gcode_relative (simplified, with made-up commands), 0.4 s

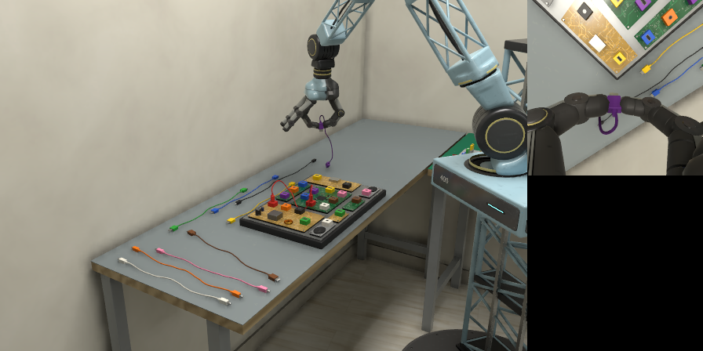R 325 -561 222, 0 -5 -100, 99 -15 1, 10, tips 0 -19 157, 30 126 155, 0 15 160, -30 124 158. Base. Camera 1036 1105 739, -27 -89 -36, -95 30 -3

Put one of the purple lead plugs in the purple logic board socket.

G91 G1 X37.0 Y61.0 Z-47.1 A-3.5 B-0.1 C-25.0 S0.0
